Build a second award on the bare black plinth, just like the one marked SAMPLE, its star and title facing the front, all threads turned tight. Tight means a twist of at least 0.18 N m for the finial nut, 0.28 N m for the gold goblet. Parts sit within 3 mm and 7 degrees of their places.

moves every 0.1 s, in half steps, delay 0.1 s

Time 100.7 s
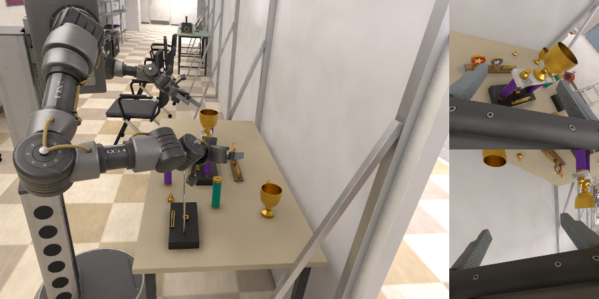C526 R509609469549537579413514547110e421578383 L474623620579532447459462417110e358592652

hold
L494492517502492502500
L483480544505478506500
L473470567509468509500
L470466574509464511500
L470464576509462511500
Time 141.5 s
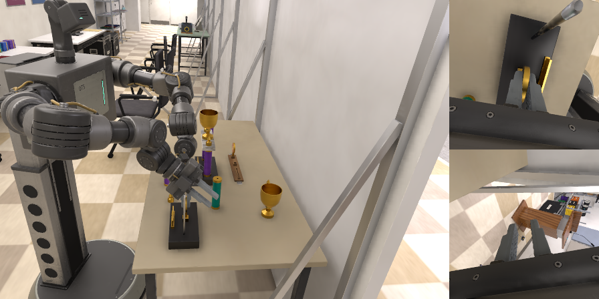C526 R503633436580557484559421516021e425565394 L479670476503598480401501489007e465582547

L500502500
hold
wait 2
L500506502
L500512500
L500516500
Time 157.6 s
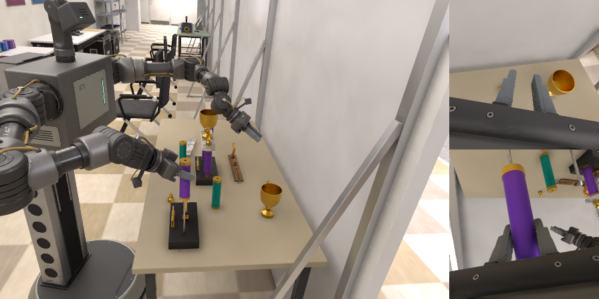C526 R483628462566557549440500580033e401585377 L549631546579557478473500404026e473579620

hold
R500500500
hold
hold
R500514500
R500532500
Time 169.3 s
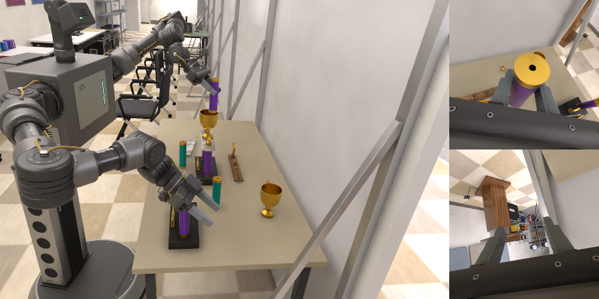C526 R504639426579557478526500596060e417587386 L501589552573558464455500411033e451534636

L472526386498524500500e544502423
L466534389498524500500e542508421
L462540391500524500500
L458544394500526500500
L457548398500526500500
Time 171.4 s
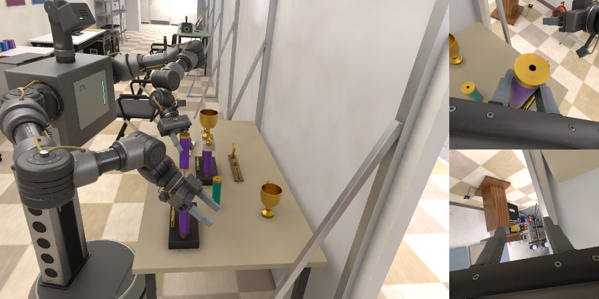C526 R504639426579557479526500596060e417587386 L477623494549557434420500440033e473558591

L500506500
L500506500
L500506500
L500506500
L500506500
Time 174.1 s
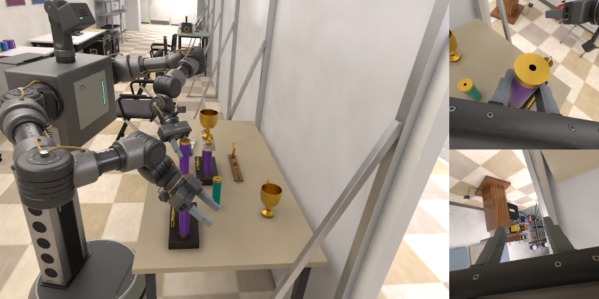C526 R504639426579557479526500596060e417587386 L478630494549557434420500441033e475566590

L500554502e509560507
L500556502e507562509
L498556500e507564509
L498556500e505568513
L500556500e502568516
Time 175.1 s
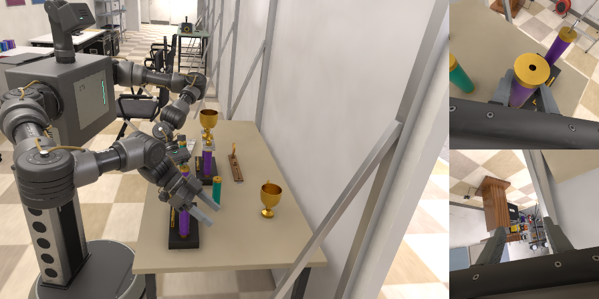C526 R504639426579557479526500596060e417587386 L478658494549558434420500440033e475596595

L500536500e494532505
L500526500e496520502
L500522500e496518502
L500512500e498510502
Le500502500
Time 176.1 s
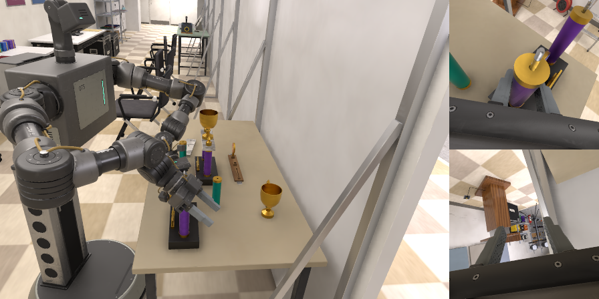C526 R504639426579557479526500596060e417587386 L478666494549557434420501440038e474602596

L500502500500500500540
L500500500500500500538
hold
hold
hold
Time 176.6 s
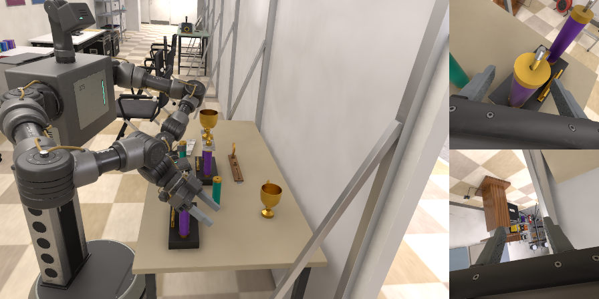C526 R504639426579557479526500596060e417587386 L478666494549557434420501440090e474602596

R500492500 L493492509
R500480500 L481478524
R498468502 L470466539
R498460502 L467460544
R500466500 L472458553500502500500
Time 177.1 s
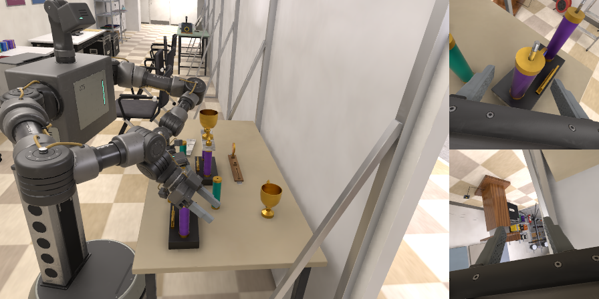C526 R504633426580557479526500597060e418583387 L473661500549557434420501440090e475599601

R500484500 L481456566500506500500e498460571
L487462586500512500500e482470609
L487476604502514500500
L482488615500516502500
L481494617500516502500
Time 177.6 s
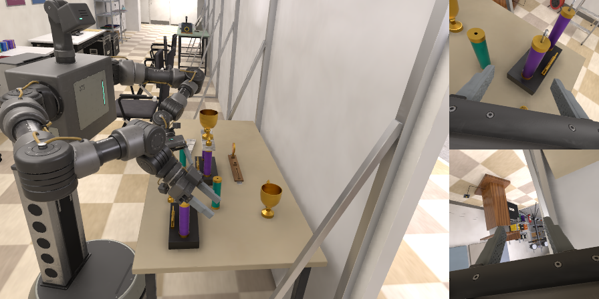C526 R504631426579557479526500597060e418582387 L468653522543558431415501448090e469594629

L478496615500516500500
L476498611500514500500e404492639
L476498611502514500500
L476498613502514500500
L476500613500516500500
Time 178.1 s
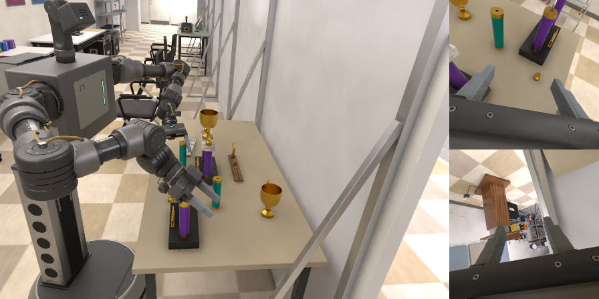C526 R504631426579557479526500597060e418582387 L463652551533559426409501460090e444592664

L476500615500514502500
L476498615502514502500
L476498613502514502500
L478500613502516500500
L481504617502516500500
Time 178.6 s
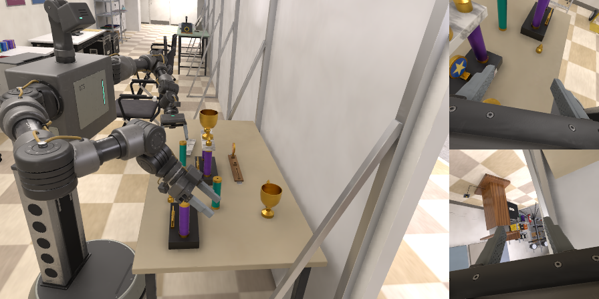C526 R504631426579557479526500597060e418582387 L457652580524559423404501472090e410587684

L484510616502516502500
L490516616502514502500
L498524613502514502500
L504530612502516502500e476504503
L512538611502516502500
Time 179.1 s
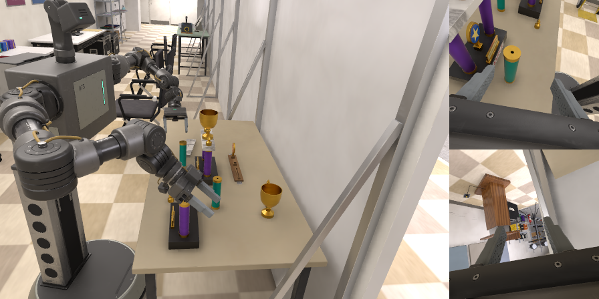C526 R504631426579557479526500596060e418582387 L454656609513560421401501485090e392585688

L520544608502516502500
L523552604502516502500
L531556597502516502500
L534562595502516502500
L536564593504516502500
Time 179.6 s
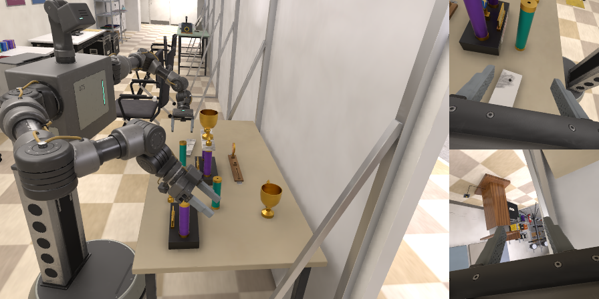C526 R504631426579557479526500597060e419582387 L460668636502560420400501498090e403587686

L536566589504514502500e607518466
L537568580502514500500e614520455
L530564553504512500500e592524458
L517556510e552528474
L506540481e517520490
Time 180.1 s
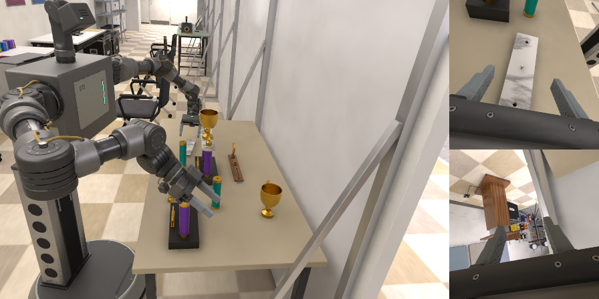C526 R504631426579557479526500597060e419582387 L467685650493561421400500508090e425593677

L502522484502502500500
L501506494
hold
hold
L500500500
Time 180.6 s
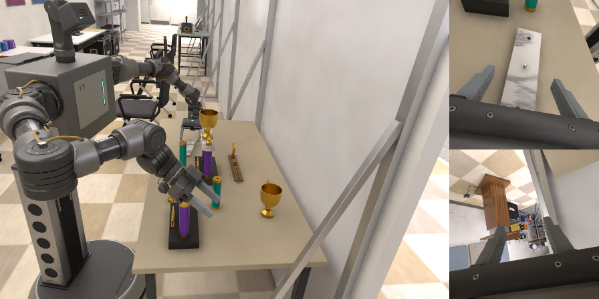C526 R504631426579557479526500596060e418582387 L467686649493561421400500509090e426594677

hold
hold
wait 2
L498514482
L498528464
L495534456
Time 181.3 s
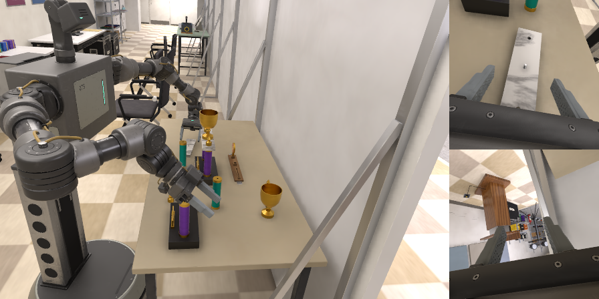C526 R504631426579557479526500596060e418582387 L467688647493561421400500509090e426595676

L498530460
L497520474
hold
hold
hold
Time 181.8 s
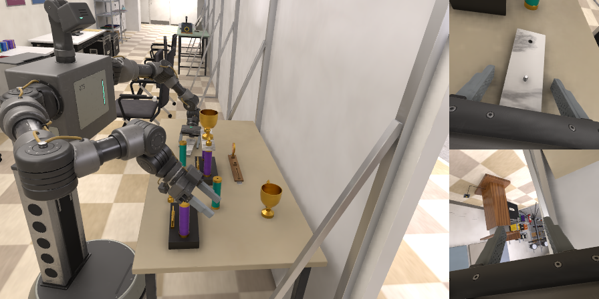C526 R504631426579557479526500596060e418582387 L466693640493561421400500509090e426598676

L500500500500498500460
L500500500500500500460
L500500500500500500460
L500498500500500500460
L500500500500500500460
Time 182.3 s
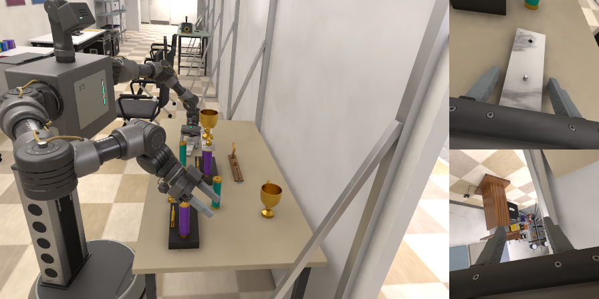C526 R504631426579557479526500596060e418582387 L466693640493561421400500509062e426598676

L500500500500500500460
L500500500500500500490
L500500500500500500490
L500488500500500500490
L500468500
L497442492500500500500
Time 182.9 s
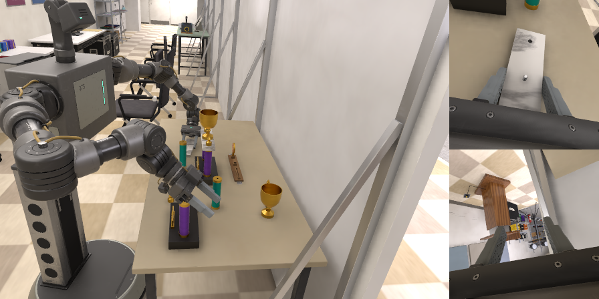C526 R504631426579557479526500596060e418582387 L466692640493562422400500509056e425596677

R498498498 L491420477
L488406461500498500500
L485400451498496500500
L482398446498496500500
L482396444
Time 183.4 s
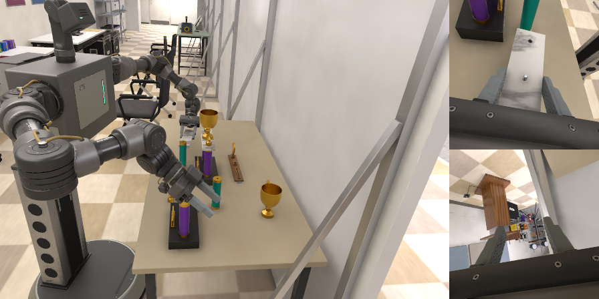C526 R504631426579557479526500596060e418582387 L464672633495562422400500507056e411586684

L482394444498498500500
L482394444498496500500
L482396442
L482398442498498500500
L483402437498498500500
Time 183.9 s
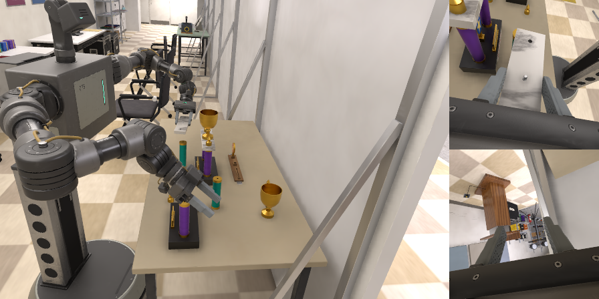C526 R504631426579557479526500596060e418582387 L459646618497563422400500504056e399584687

L486406429498496500500
L489416419
L494424410496498500500
L497436402496498500500
L503450395498496500500
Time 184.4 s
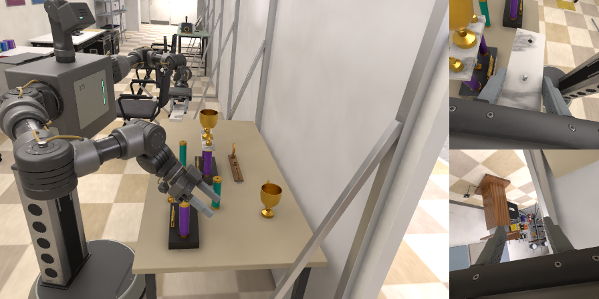C526 R504631426579557479526500596060e418582387 L456625599499562422400500501056e402581686

L506464389
L510476386e591468470
L512486384498498500500e600462459
L514492384
L513496382498498500500
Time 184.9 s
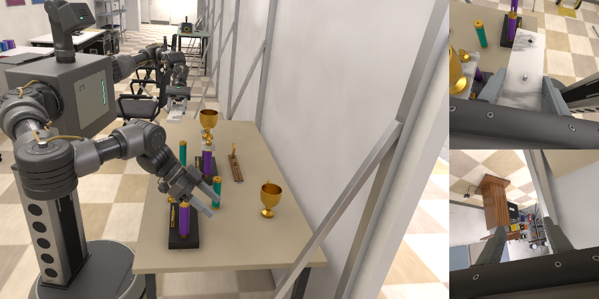C526 R504631426579557479526500596060e419582387 L458619571501562422400500498056e425574677

L514496384
L516496384498498498500
L515498382e606478404
L515500382498496500500e599480395
L518500383e589482390
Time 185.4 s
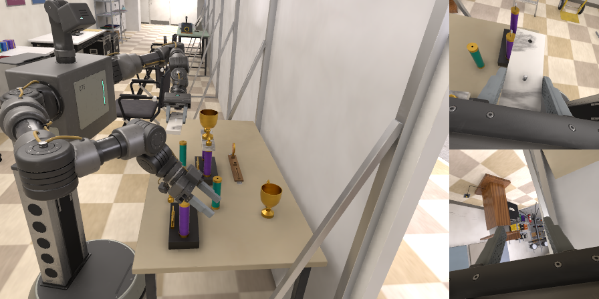C526 R504631426579557479526500596060e419582387 L461619542502562421400500497056e452568655

L519504383
L524508385500498498500
L524514387500496498500
L526518387498496498500e552508384
L528522388498496500500
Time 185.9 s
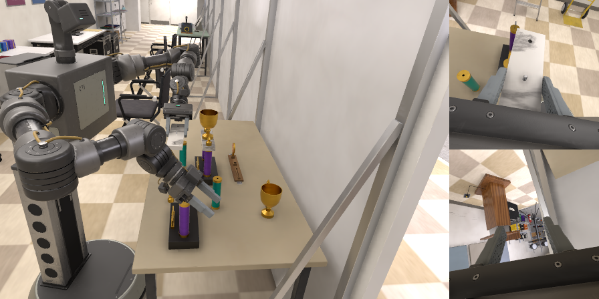C526 R504631426579557479526500596060e419582387 L466622513504562422400500494056e469568626

L532528390498494500500
L534532392
L537534395498494498500
L534540406
L526546425500496498500e508534423
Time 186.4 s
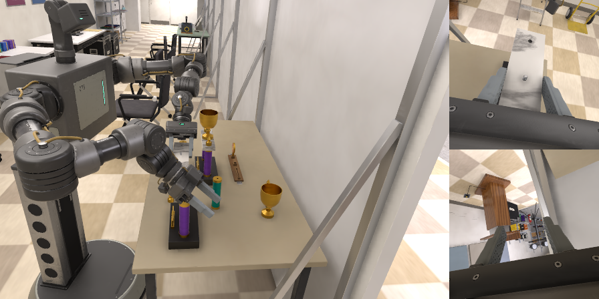C526 R504631426579557479526500596060e419582387 L474630486507562422400500491056e476575599

L519550452e504534445
Re500500498 L510544477e501532474
L503534494498498500500e501530492
L502516502e502516500
hold
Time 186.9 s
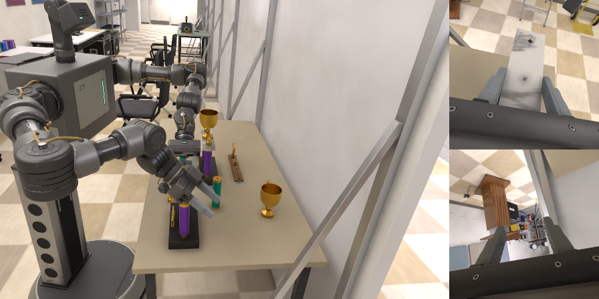C526 R504631426579557479526500596060e418582387 L477640477509562422401500489056e476582592

hold
hold
L500498500
hold
hold
L498500502
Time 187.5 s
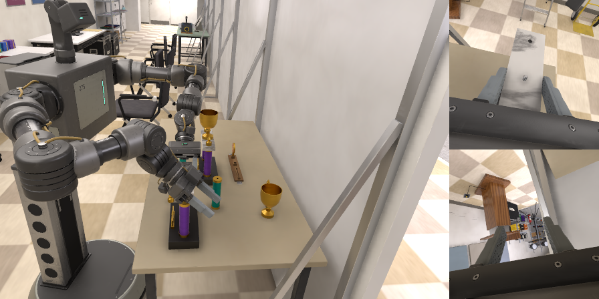C526 R504631426579557479526500596060e418582387 L477641477509562422401500489056e476582592

L498504502
L500506502
L500506502
L500504502
L498504502
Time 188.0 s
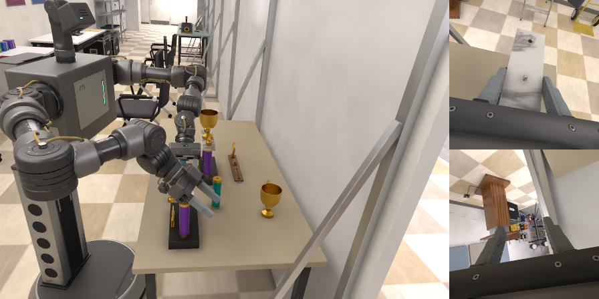C526 R504631426579557479526500596060e418582387 L477643477509562422401500489056e476583592

L500502502
L498502502
L500502500
L498504500
hold
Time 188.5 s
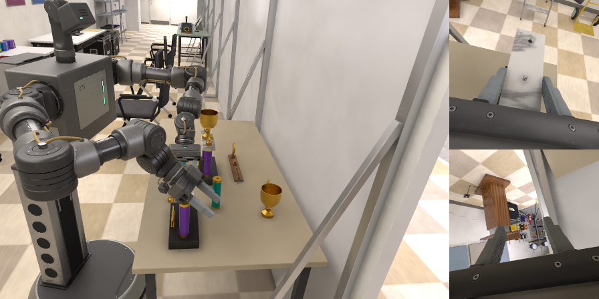C526 R504631426579557479526500596060e418582387 L478644477509562422401500489056e476584592

hold
hold
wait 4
L498502502
L498506502
L500512502
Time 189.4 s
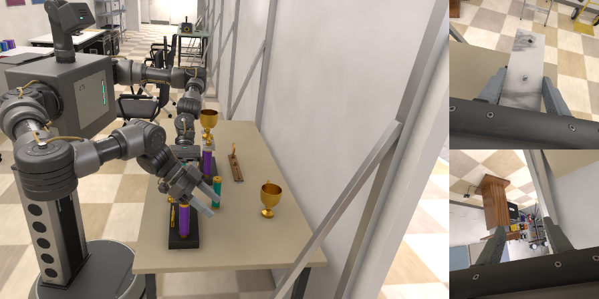C526 R504631426579557479526500596060e418582387 L477645477509562422401500489056e476585592

L500510500
L498506500
L498500500
hold
hold
L498504502
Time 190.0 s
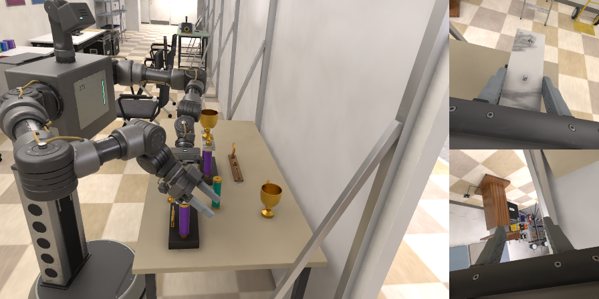C526 R504631426579557479526500596060e418582387 L477647477509562422401500489056e476587592

L498510502
L500514502
L500512502
hold
hold
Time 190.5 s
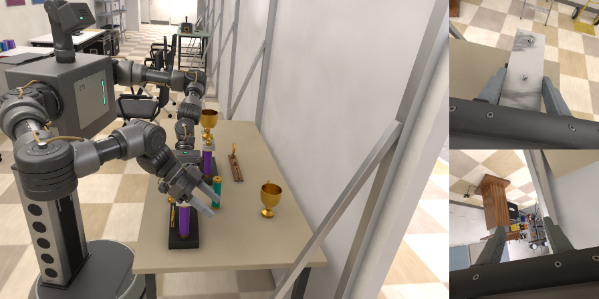C526 R504631426579557479526500596060e418582387 L477649477509561422401500489056e476589592

hold
hold
R500500500500500500495 L498506500500500500524
hold
hold
hold
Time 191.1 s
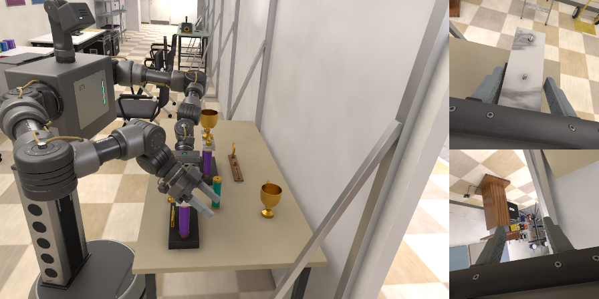C526 R504631426579557479526500596060e418582387 L477650477509561422401501489079e476589592

hold
hold
hold
hold
R492496519496494504500 L499490510
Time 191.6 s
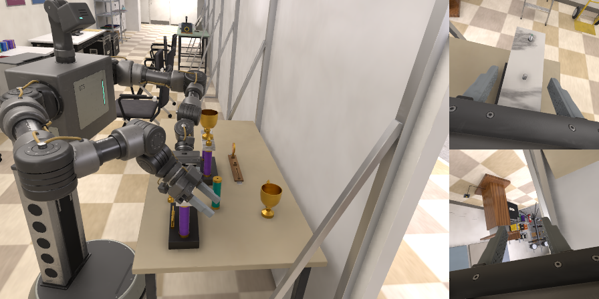C526 R504631426579557479526500596055e418582387 L477650477509561422401500489080e476589592

R478494553493482511500e526472517 L497476530
R467490582490472515500e537444530 L501458546500496500500
R460488597488470517500e543418544 L508448551500486500500
R458490599486468518500e546406555 L524448552498476498500
R456494597486466520500e543404564 L540458554498466498500
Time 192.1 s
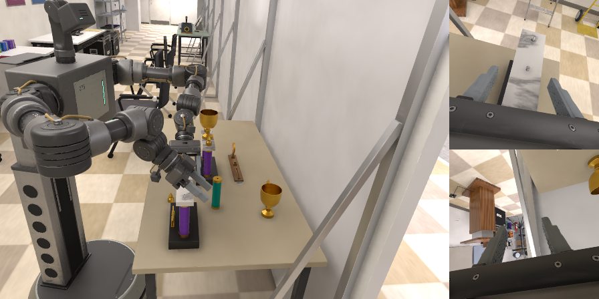C526 R496629445576565490504510599055e427568395 L479640487516561422402501480080e476582602

R458496595486466520500e539418564 L555474558498460500500
R458496595488468519500e536424569 L559484564498458500500
R456498595488468519500e534436571 L564492570500458498500
R454498598486466520500 L566496573500458498500
R454500598486466520500 L567498575500458498500
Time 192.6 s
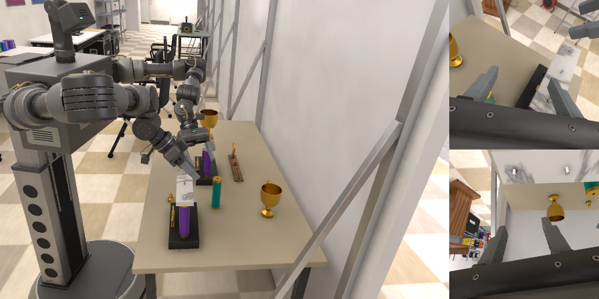C526 R486628469565576502473520594055e436550413 L494636504543560432415501447080e475578612

R454502596488466519500 L567500575498458498500e491490531
R456502593488468519500 L567500577498460498500e495486527
R456502591488466519500 L567498577500460498500
R455506589486466520500 L567498579500458498500
R457514585486466520500 L565500577498458498500
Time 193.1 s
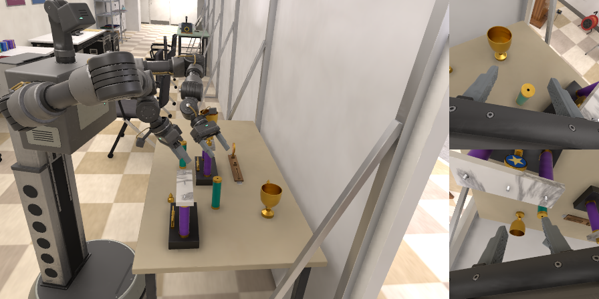C526 R474629493550586510444523579055e444544431 L511636523565558451439501421080e473575619

R462522577488468519500 L563500576498458500500
R465532570488468519500e523508562 L560500574500460500500
R467540562488466519500 L546498555500470498500
R470546554488466517500 L523500528
R473554545488466517500 L507500507
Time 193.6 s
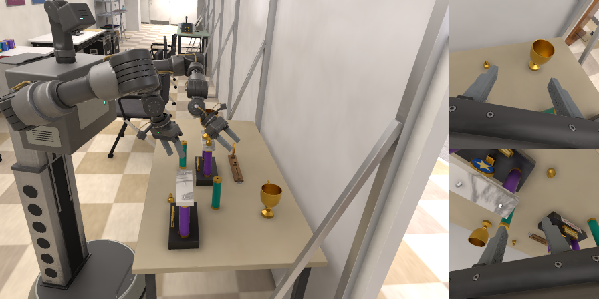C526 R466638510531594511420520557055e450547448 L524636538576557470463500407080e472575621

R476564537488468519500 L500500500
R481574530488468519500
R484580522488468517500
R488588515488466517500
R489594509488466517500
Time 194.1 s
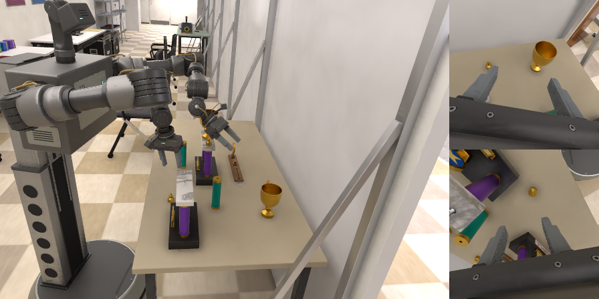C526 R461657517513599507405510529055e456562458 L524636539577557470463500407080e472575621

R492598505488468517500
R492596503490472515500
R496586500493480511500
R496572500497490506500 L500500500500498500500
R498550500
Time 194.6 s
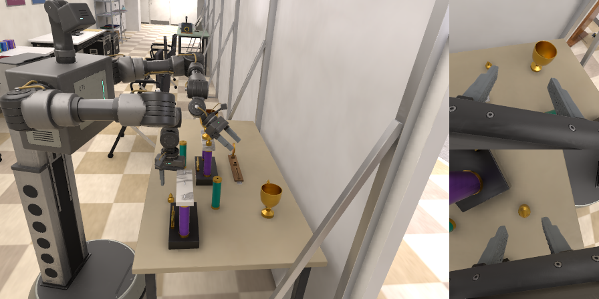C526 R459679518500600500400500509055e459579465 L524636539577557470464500407080e472575620

hold
R500504500500500498500
hold
R500500500
hold
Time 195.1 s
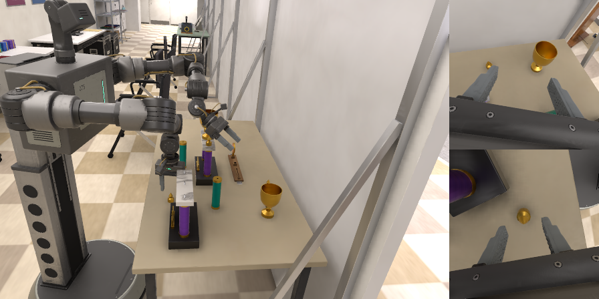C526 R459683518500600500400500508055e459581466 L524636539577557470464500407080e472574620

hold
L500500498
R502500500 L500500498
hold
hold
hold
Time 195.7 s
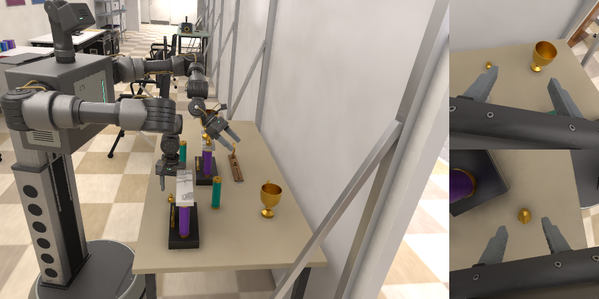C526 R460683518500600500400500508055e459581466 L524636538577557470464500407080e472575620

R498524498
R498550498
R500562498
R500556500
R500536500
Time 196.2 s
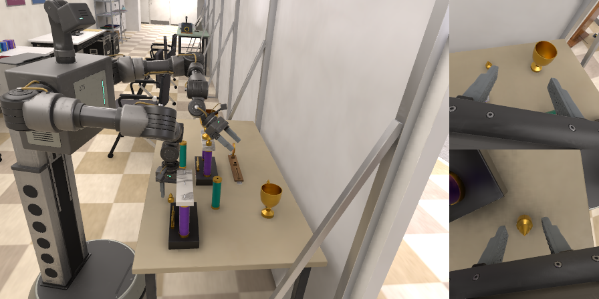C526 R460693518500600500400500509055e458590467 L524636538577557470464500407080e472575620

R498514500
hold
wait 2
R500500500500500500494
hold
L500500500
